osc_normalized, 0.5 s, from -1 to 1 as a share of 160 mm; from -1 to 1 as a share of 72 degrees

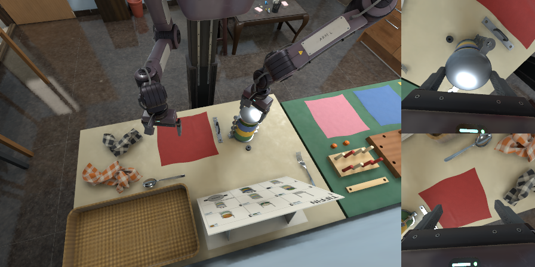R 355 -266 204, 0 0 -100, -32 -95 0, 110. L 332 115 175, 0 0 -100, -87 -50 0, 94. Base. Camera 762 -223 844, -49 13 -86, 24 97 1

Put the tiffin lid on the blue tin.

[0.000, 0.000, 0.000, 0.000, 0.000, 0.000, -1.00, -0.004, -0.001, -0.094, 0.000, 0.000, 0.000, -0.54, 0.000, 0.000, 0.000]
